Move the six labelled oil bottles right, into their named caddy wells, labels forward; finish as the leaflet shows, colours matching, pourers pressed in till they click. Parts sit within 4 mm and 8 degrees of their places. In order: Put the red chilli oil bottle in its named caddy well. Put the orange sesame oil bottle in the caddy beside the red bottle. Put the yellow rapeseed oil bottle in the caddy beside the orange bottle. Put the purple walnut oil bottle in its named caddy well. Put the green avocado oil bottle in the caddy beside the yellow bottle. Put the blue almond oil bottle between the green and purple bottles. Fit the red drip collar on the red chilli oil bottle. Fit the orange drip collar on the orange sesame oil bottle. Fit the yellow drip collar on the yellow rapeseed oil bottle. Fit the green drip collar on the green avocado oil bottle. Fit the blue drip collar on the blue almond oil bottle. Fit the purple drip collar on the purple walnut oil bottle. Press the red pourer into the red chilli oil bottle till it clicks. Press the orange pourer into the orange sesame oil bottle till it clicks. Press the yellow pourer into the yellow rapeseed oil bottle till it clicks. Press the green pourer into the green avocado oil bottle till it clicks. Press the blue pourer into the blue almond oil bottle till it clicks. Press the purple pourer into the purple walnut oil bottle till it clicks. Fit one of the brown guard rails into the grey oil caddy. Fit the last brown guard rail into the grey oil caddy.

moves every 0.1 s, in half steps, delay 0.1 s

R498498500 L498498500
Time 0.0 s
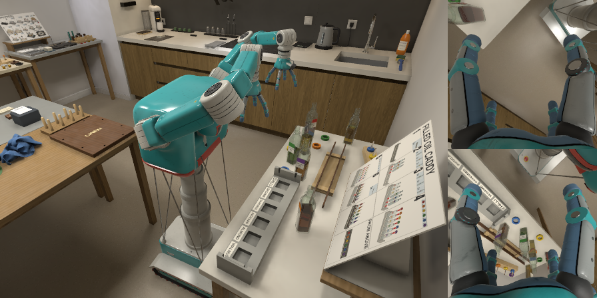C534 R523611483501600500543499590126t500427623i572500623m500572623r428500623e498571415 L571616569500600500457500410126t500573623i573500623m500427623r427500623e533581628

R498492500e508508500 L498492500
R498478500e519514502 L498476500e506490501
R498462500e524508505 L498460500e513484501
R498452500e520496508 L498454502e515480501
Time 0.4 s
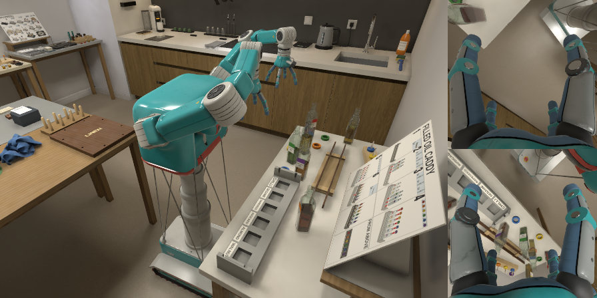C534 R523606482501600500543499590126t500427623i572500623m500572623r428500623e501573416 L571611569500600500457500410126t500573623i573500623m500427623r427500623e534578628

R498450502e516490509 L498450502e514478499
R498458502e514490507 L498456500e512478499
R500472500e513494503 L500470500e511482502
Re511506504 Le509496502
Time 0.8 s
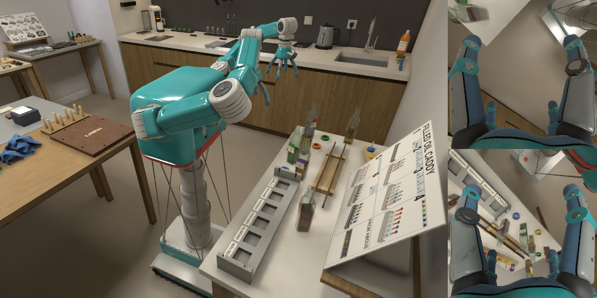C534 R523598483501600501543499590126t500427623i572500623m500572623r428500623e504571417 L571603569500600500456500410126t500573623i573500623m500427623r427500623e537574628

hold
hold
hold
hold
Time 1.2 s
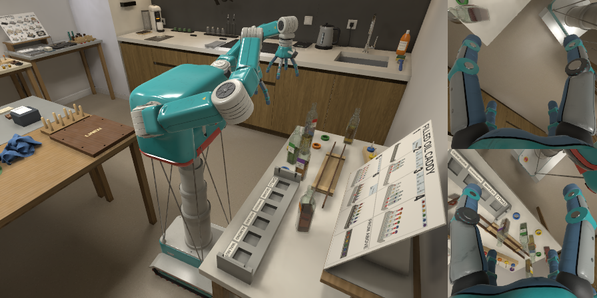C534 R523598482501600500543499590126t500427623i572500623m500572623r428500623e505572417 L571603569500600500456500410126t500573623i573500623m500427623r427500623e537574628

L498498500 E496502
E476511
E446525
E418537
E407542
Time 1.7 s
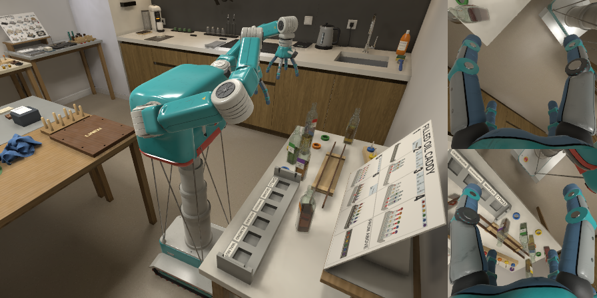C534 R523598482501600500543499590126t500427623i572500623m500572623r428500623e505572417 L571603569500600500456500410126t500573623i573500623m500427623r427500623e537574628

E418537
E448524
hold
hold
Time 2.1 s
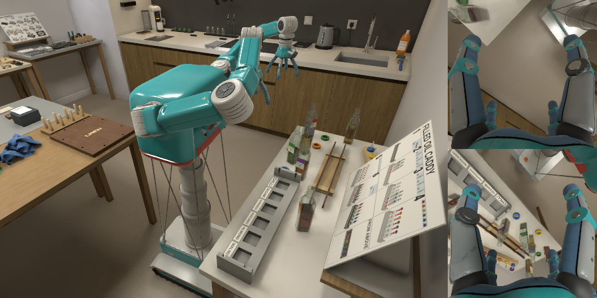C534 R523598482501600500543499590126t500427623i572500623m500572623r428500623e505572417 L571603569500600500456500410126t500573623i573500623m500427623r427500623e537574628

hold
hold
hold
hold
R493500488e490492485 L509494498t500495500i495500500m500505500r505500500
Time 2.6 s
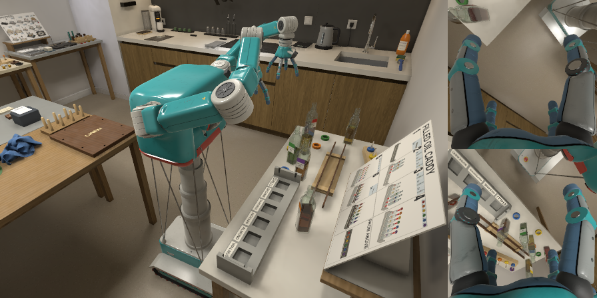C534 R523598482501600500543499590126t500427623i572500623m500572623r428500623e505572417 L571603569500600500456500410126t500573623i573500623m500427623r427500623e537574629

R489504471e478482464 L524490491500498500500t500488500i488500500m500512500r512500500
R480508441e458472436 L546490480502494499500t500488500i488500500m500512500r512500500
R471514418e434466414 L565494472502490499500t500490500i489500500m500511500r511500500
R462520394e413472398 L583512465500482500500t500494500i489500500m500511500r511500500
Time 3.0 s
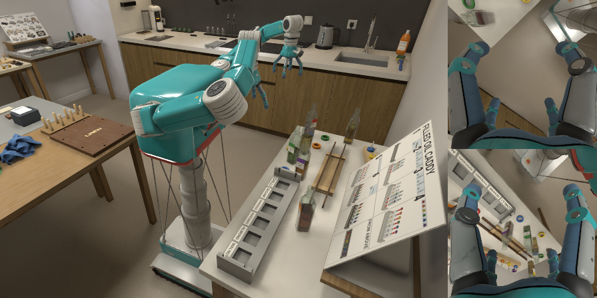C534 R519600471501600500543499590126t500427623i572500623m500572623r428500623e496566404 L581601565500600500460500408107t500560623i560500623m500440623r440500623e545575623

R456522378e408500392 L594532463500474500500t500495500i489500500m500511500r511500500
R454524372e408528395 L593556467500472497500t500495500i489500500m500511500r511500500
R454526372e402540404 L585576477500472497500t500494500i489500500m500511500r511500500
R452524373e391540416 L576588494499476498500t500493500i489500500m500511500r511500500
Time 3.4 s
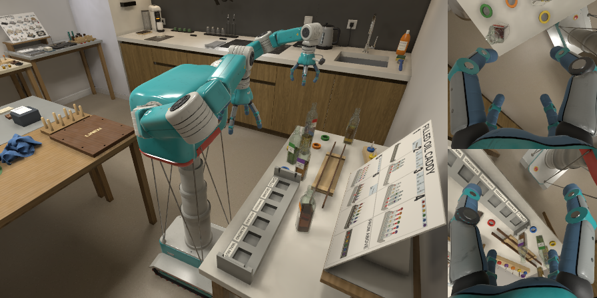C534 R510606444501600501543499590126t500427623i572500623m500572623r428500623e475570382 L600613559500600500479500402088t500554624i548500623m500452623r452500623e556580613

R452524373e380538428 L570590509499482498500t500492500i488500500m500512500r512500500
R453524375e373532444 L560582516500490497500t500491500i488500500m500512500r512500500
R453524375 L548568517t500491500i495500500m500505500r505500500
R452524373 L533546514t500490500i495500500m500505500r505500500
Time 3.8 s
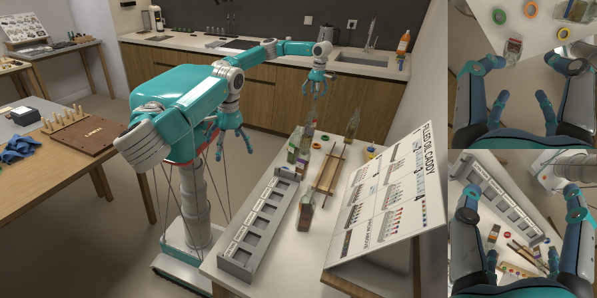C534 R500612416501600501543499590126t500427623i572500623m500572623r428500623e447577369 L614631561500600500488500401066t500543624i536500624m500464624r464500624e560586610

R453524375 L519526510t500495499i498500499m500502499r502500499
R458520390 L507510505t500493498i486500496m500514496r514500496
R466516409 L501500504500500500500t500496500i498500500m500502500r502500500
R478510435 Lt500493499i491500498m500509498r509500498
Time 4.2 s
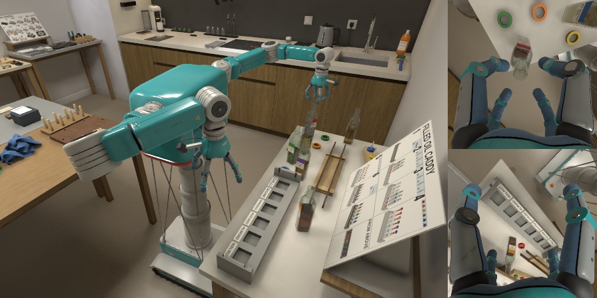C534 R492617391501600500543499590126t500427623i572500623m500572623r428500623e424579368 L617635563500600501488501401050t500535622i528500622m500472622r472500622e561588609

R485506460 Lt500485496i483500494m500517494r517500494
R493502482500500500500 Lt500499501i504500501m500496501r496500501
Lt500503501
hold
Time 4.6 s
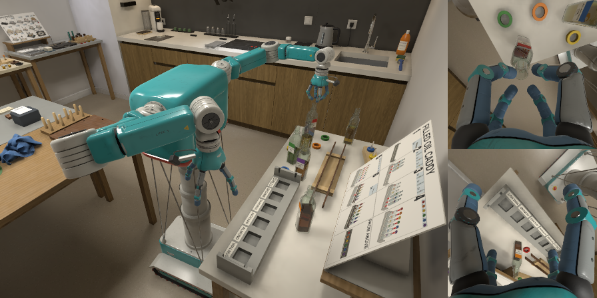C534 R490618386501600501543499590126t500427623i572500623m500572623r428500623e420579369 L617635563500600501488501401042t500530622i526500622m500474622r474500622e561588609

hold
hold
hold
R498496501 L497496500
R497494503 L497494500
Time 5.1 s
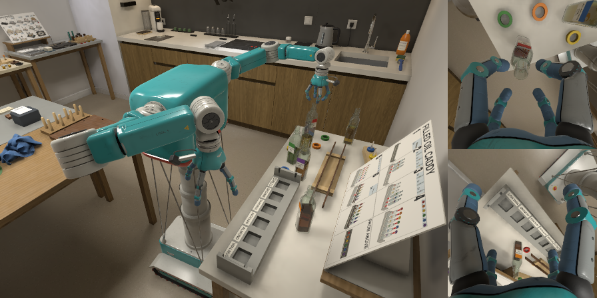C534 R490618386501600500543499590126t500427623i572500623m500572623r428500623e420579369 L617635563500600501488501401052t500533623i532500623m500468623r468500623e561588609

hold
hold
hold
L498506504t500497500i496500500m500504500r504500500
L499516508t500496500i495500500m500505500r505500500
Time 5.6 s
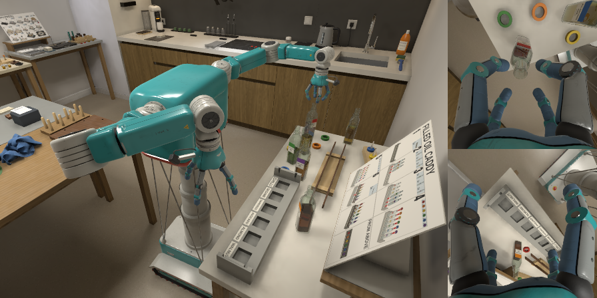C534 R490618386501600500543499590126t500427623i572500623m500572623r428500623e420579369 L616635563500600500488501401052t500533623i532500623m500468623r468500623e561588609

L499532508i495500500m500505500r505500500
L499542506t500496500i495500500m500505500r505500500
R500498500 L500538503t500496500i495500500m500505500r505500500
L498524501t500496500i495500500m500505500r505500500
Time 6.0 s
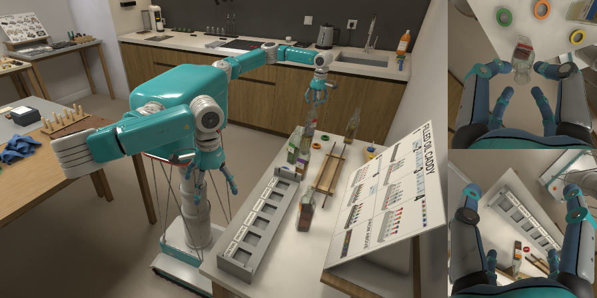C534 R490618386501600500543499590126t500427623i572500623m500572623r428500623e420579369 L617643564500600501488501401042t500528623i527500623m500473623r473500623e561591610

L497510500t500496501i495500500m500505500r505500500
Lt500496501i495500500m500505500r505500500
L498498501t500496500i495500500m500505500r505500500
Lt500494500i495500500m500505500r505500500
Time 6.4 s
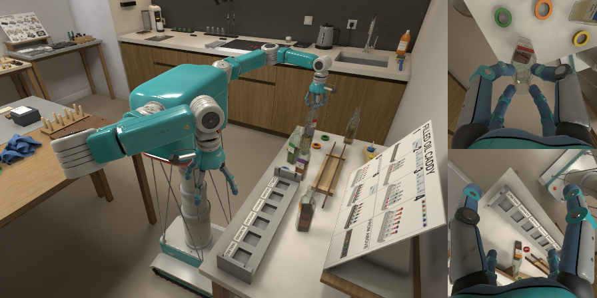C534 R490618386501600500543499590126t500427623i572500623m500572623r428500623e420579369 L616645564500600501488501401031t500523624i521500623m500479623r479500623e561592611

Lt500494500i495500500m500505500r505500500
Lt500495500i495500500m500506500r503500500
Lt500494500i494500500m500501500r500500499
Lt500496499i495500498m500506498r506500498
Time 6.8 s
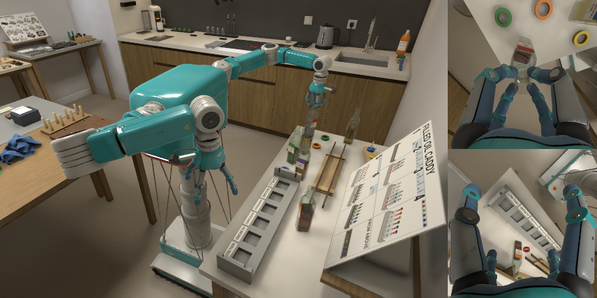C534 R490618386501600500543499590126t500427623i572500623m500572623r428500623e420579369 L616645564500600501488501401022t500518624i517500624m500482624r482500624e561592611

Lt500490495i486500492m500515492r516500492
Lt500487492i481500488m500521487r522500488
L498496501i482500489m500520488r521500489
L498488501i483500490m500519489
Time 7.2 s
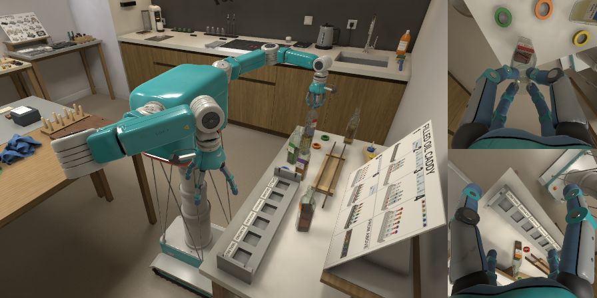C534 R490618386501600500543499590126t500427623i572500623m500572623r428500623e420579369 L616645564500600501488501401019t500516623i515500623m500484623r483500623e561592611

L497474500m500519490r519500490
L495452497i482500489m500520489r520500489
L488436492499504498500t500486492i479500488m500522487r523500487
L471422480500510500500t500484491i477500486m500525485r525500485
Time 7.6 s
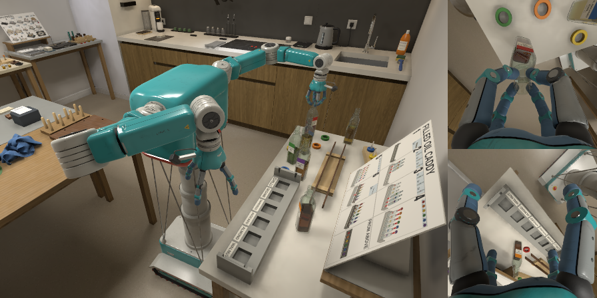C534 R490618386501600500543499590126t500427623i572500623m500572623r428500623e420579369 L616639564500600500488501401019t500516623i515500623m500484623r483500623e560589611

L452422467500518500500t500483490i476500485m500526484r526500484
L435430453500530500500
L422442443500542500500
L415454438501552502500
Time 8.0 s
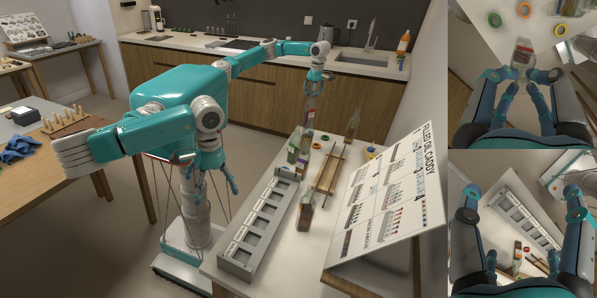C534 R490618386501600500543499590126t500427623i572500623m500572623r428500623e420579369 L605624555501600500470500405018t500515623i515500623m500484623r483500623e559584610

L416464437501558502500
L419474437500560500500
L418480435500562500500e512488474
L420482434501564502500
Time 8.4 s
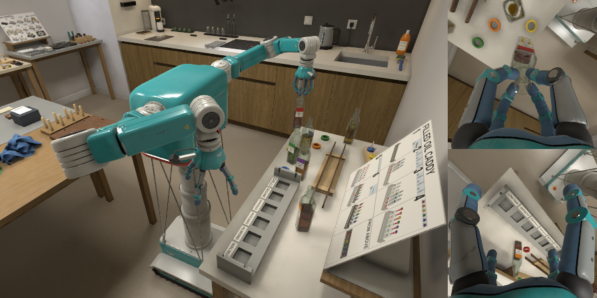C534 R490618386501600500543499590126t500427623i572500623m500572623r428500623e420579369 L587618541501600500433501426018t500515623i515500623m500484623r483500623e561581606

L423486432501564502500
L427490428500564503500
L432494424498564501500
L436496420500562500500
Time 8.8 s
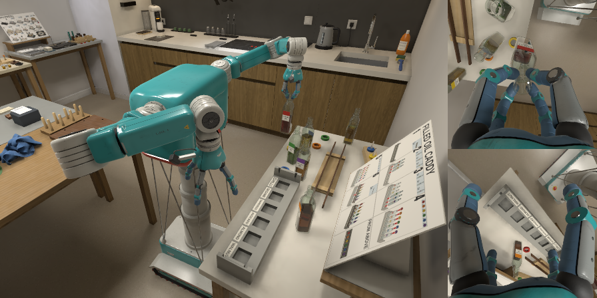C534 R490618386501600500543499590126t500427623i572500623m500572623r428500623e420579369 L571616526501600500406501466018t500515623i515500623m500484623r483500623e567581593

L443496415500562500500e519484417
L450498409498564501500e511476410
L459498407498564501500e509488401
L466496403500564500500e507500396
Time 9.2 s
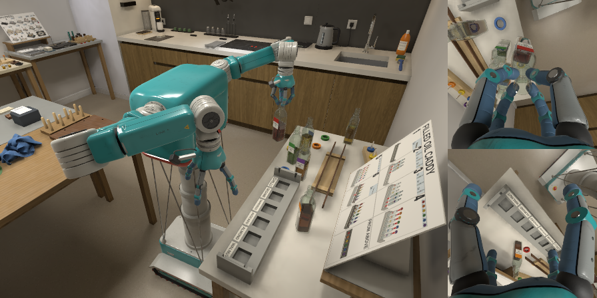C534 R490618386501600500543499590126t500427623i572500623m500572623r428500623e420579369 L559617506501600500401501514018t500515623i515500623m500484623r483500623e571578573

L471496402500562500500e500500396
L477500400500562500500e489488405
L483504398500562500500e482492403
L493514397500556500500e479506403
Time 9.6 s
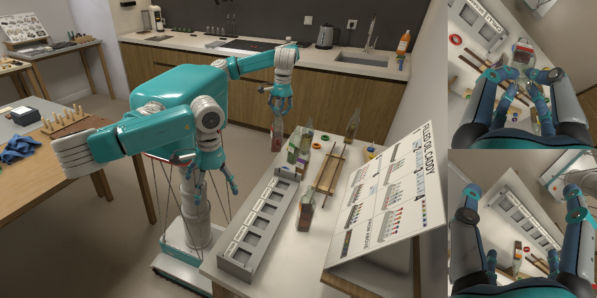C534 R490618386501600500543499590126t500427623i572500623m500572623r428500623e420579369 L554617484501600500418500558018t500515623i515500623m500484623r483500623e569577551

L501526398498548501500e477522407
L514540408497538500500e478528420
L523550424499528498500
L528552446499518498500
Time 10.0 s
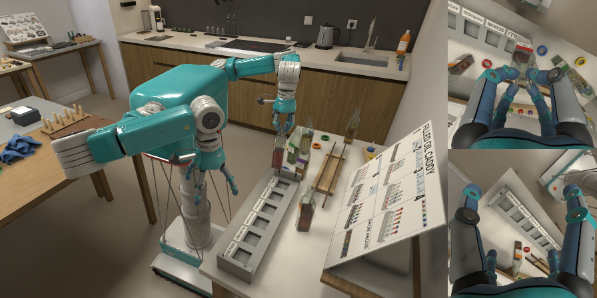C534 R490618386501600500543499590126t500427623i572500623m500572623r428500623e420579369 L556625463500600500441500581018t500515623i515500622m500484623r483500623e564583533

L527548464499510498500
L520532481i476499485m499526484r525499485
L511518491i476499485m499526484r525499485
L506506498498500501500i476499485m499526484r525499485
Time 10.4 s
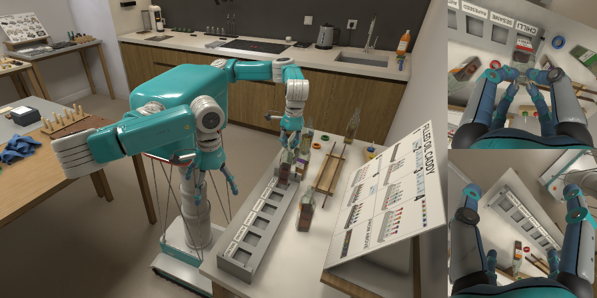C534 R490618386501600500543499590126t500427623i572500623m500572623r428500623e420579369 L561635456501600500447500585018t500515623i515500623m500484623r483500623e562588528

Li476499485m499526484r525499485
Li476499485m499526484r525499485
Li476499485m499526484r526499485
L497494503i476499485m499526484r525499485
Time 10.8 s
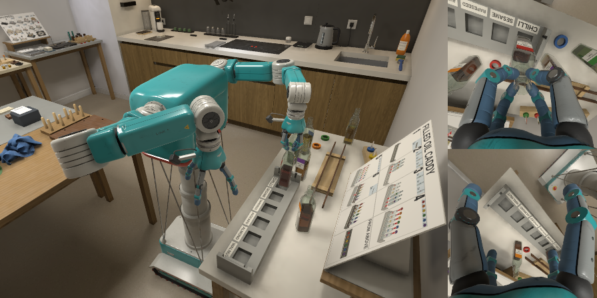C534 R490618386501600500543499590126t500427623i572500623m500572623r428500623e420579369 L561636456500600500447500585018t500515623i515500623m500484623r483500623e562588528

L495494504500502500500i476499485m499526484r525499485
L495496507500504500500i476499485m498526484r525499485
L494496508500506500500i476499485m498526484r525499485
L494496508500506500500i476499485m498526484r525499485
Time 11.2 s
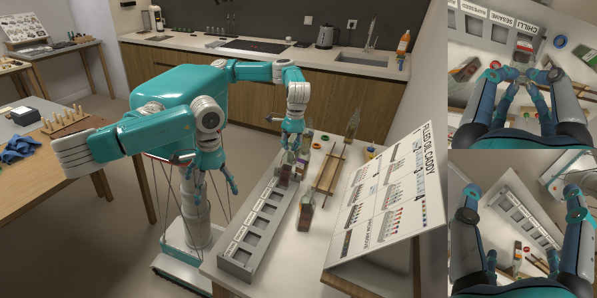C534 R490618386501600500543499590126t500427623i572500623m500572623r428500623e420579369 L561636457500600500449500586018t500515623i515500623m500484623r483500623e563588529

L497502505i476499485m498526484r525499485
L497510503i476498485m498526484r525498485
L498518501i476498485m498526484r525498485
L498522501i476498485m498526484r525498485
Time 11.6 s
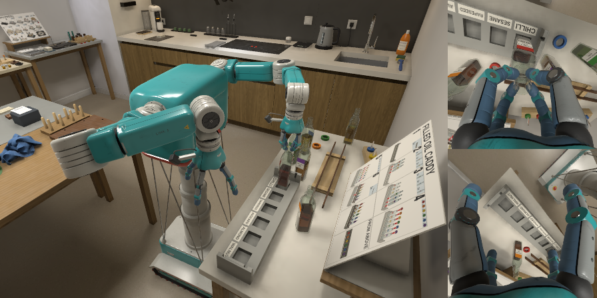C534 R490618386501600500543499590126t500427623i572500623m500572623r428500623e420579369 L560638457500600500451500587018t500515623i515500623m500484623r483500623e563590530

L498520501i476498485m498526484r525498485
L498514501i476498485m498526484r525498485
Li476498485m498526484r525498485
L497500503i476498485m498526484r525498485
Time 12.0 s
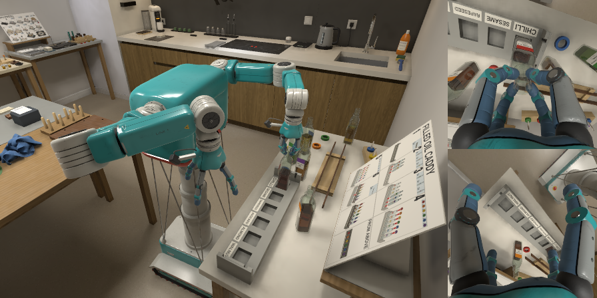C534 R490618386501600500543499590126t500427623i572500623m500572623r428500623e420579369 L560642457500600500451500587018t500515623i515500622m500484623r483500623e564592530

Li476498485m498526484r525498485
Li476498485m498526484r525498485
L500502500t500487493i481499490m498520489r520499489
L500500500t500496498i493499497m499507497r507499497
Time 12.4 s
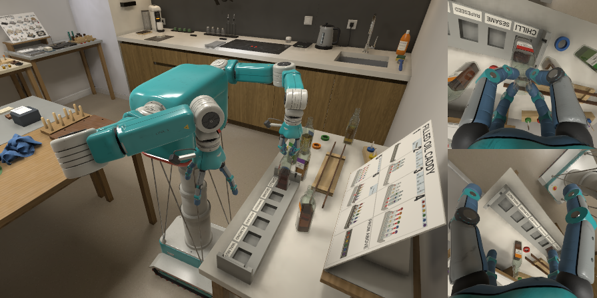C534 R490618386501600500543499590126t500427623i572500623m500572623r428500623e420579369 L560642457500600500451500587018t500515623i515500622m500484623r483500623e564592530

L500496503t500501500i501500500m500499500r499500500
L500494503t500502500i502500500m500498500r498500500
L500492500t500503500i503500500m500497500r497500500
L497482500t500504500i504500500m500496500r496500500
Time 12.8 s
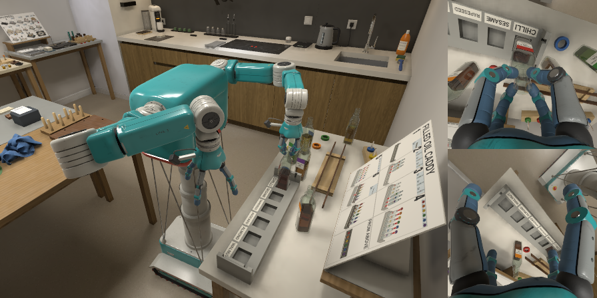C534 R490618386501600500543499590126t500427623i572500623m500572623r428500623e420579369 L561642458500600500451500587023t500518623i517500623m500482623r481500623e564591530

L498468501t500512500i513500500m500488500r489500500
L501446504t500513500i517500499m500487500r487500500
L503428510502498499500i513500500
L514420530502492499500i506500500
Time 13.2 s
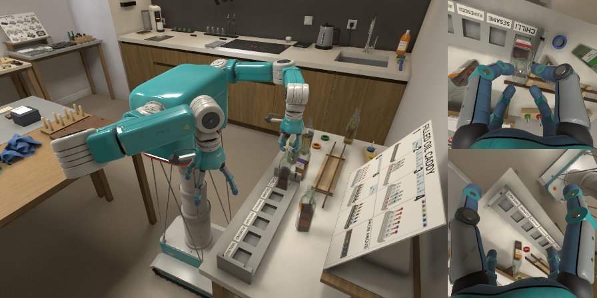C534 R490618386501600500543499590126t500427623i572500623m500572623r428500623e420579369 L561634458500600500450500587045t500529623i529500623m500472623r471500623e563586530

L531424553500484500500t500502500
L545440577500474500500
L554462590500466500500
L559484596500464500500
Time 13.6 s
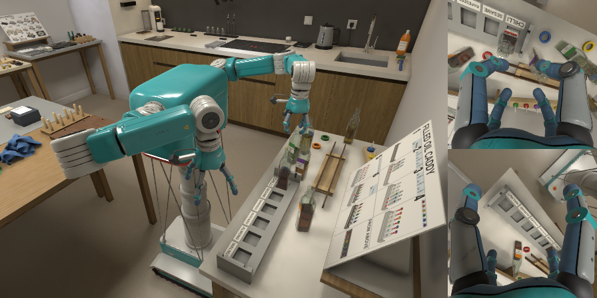C534 R490618386501600500543499590126t500427623i572500623m500572623r428500623e420579369 L569620471500600500438500579052t500533623i533500623m500468623r467500623e568580544

L560500598500462500500
L560512598500462500500
L560520598500462500500
L559526596500464500500
